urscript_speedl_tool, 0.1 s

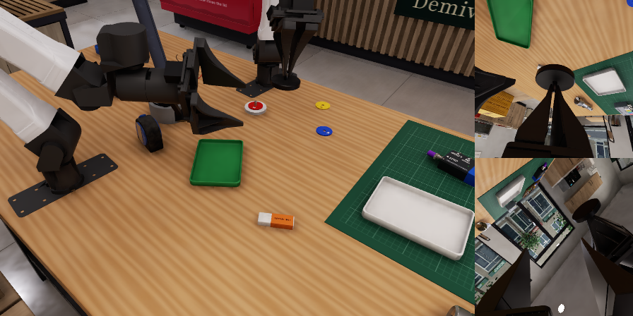R 0 322 538, 100 3 -6, 7 -46 89, 75. L 90 288 602, -4 88 -48, 100 6 2, 6. Camera 482, 0 64 77, 100 0 0

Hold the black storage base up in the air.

speedl(in_tool([0.042, 0.113, 0.075, -0.65, -0.16, -1.10]), a=5) # right
rq_move(0) # right
speedl(in_tool([0.025, 0.013, -0.032, 0.00, 0.00, 0.00]), a=5) # left
rq_move(255) # left
